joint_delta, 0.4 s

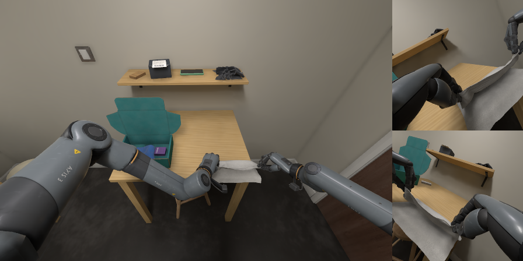R joints 0 71 -23 104 118 -14 -40, 545 -312 851, 29 42 -86, 85 29 43, 0, tips 15 42 123, 24 49 124, 6 50 125, -13 48 121. L joints 80 28 -121 97 -11 -59 141, 545 -95 851, 37 -27 -89, -88 21 -43, 0, tips 13 -43 123, 24 -49 125, 6 -52 127, -13 -47 121. Torso joints 689. Base. Head 0 42. Camera 134 0 1451, 74 0 -67, 0 -100 0

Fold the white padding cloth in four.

R486493507503499500489500t506528487i498483492m500489495r500500500 L491500497502491493503500t508472487i498518492m500514493r499500500 B500500500 E499500
